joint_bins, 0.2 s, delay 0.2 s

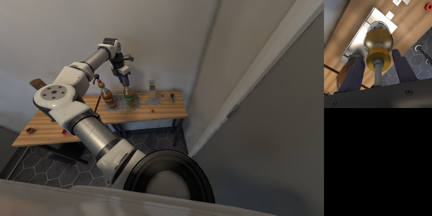R joints -67 102 94 73 78 89 -158, 773 315 224, 0 1 -100, -46 -89 -1, 48. Torso joints 673. Base. Camera 245 9 677, 61 7 -79, 12 -99 0

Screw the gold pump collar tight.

128 128 128 128 128 128 128 78 128 128 128 128
